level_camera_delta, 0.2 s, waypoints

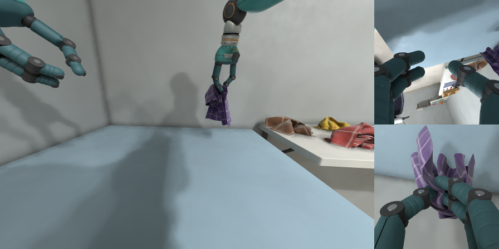R 146 -18 544, -2 95 31, -99 3 -15, 0, tips 0 -6 147, 12 6 148, -12 6 148. L -211 -35 231, 60 78 19, 12 -32 94, 30, tips 0 24 145, 12 -23 147, -12 -23 146. Base. Head -20 15. Camera 186, 0 26 97, 100 0 0

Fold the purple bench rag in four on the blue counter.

R482469485500501500500t500531479i500474485m500474484 L504504507497494487501t500500500i500500500m500500500 B500500500 E501500
